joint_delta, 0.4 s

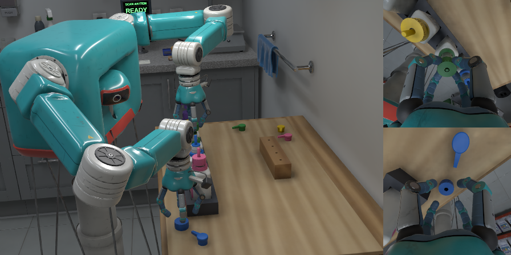R joints 53 53 -71 125 -115 86 63, 331 -199 63, 1 0 -100, -95 -31 -1, 54, tips 0 -34 123, 33 0 123, 0 34 123, -34 0 123. L joints 88 37 -79 124 -91 84 125, 308 72 188, 2 1 -100, 94 35 2, 29, tips 0 21 122, 22 0 122, 0 -22 122, -21 0 122. Torso joints 536. Base. Camera 609 -1228 730, -21 90 -38, 98 21 -5

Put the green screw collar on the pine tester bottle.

R500500500500500500500499t500500500i500500500m500500500r501500500 L495498495499492497501485t500484492i478500489m500521490r521499490 B500500500
